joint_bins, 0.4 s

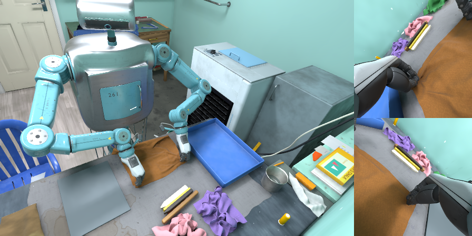R joints 73 28 -101 112 21 -77 94, 460 -65 16, 3 1 -100, 100 7 3, 0, tips 15 43 126, 22 52 126, 4 49 126. L joints 41 47 -64 121 15 -74 62, 447 176 14, 2 2 -100, -99 11 -2, 0, tips 15 -48 120, 23 -53 124, 4 -51 123. Torso joints 299. Base. Camera 945 -253 814, -62 46 -64, 53 84 9

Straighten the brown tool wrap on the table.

129 128 129 130 129 126 128 0 130 145 119 126 117 122 128 123 125 129 129 129 130 130 126 128 0 128 128 128 128 128 128 128 128 128 128 128 128 128
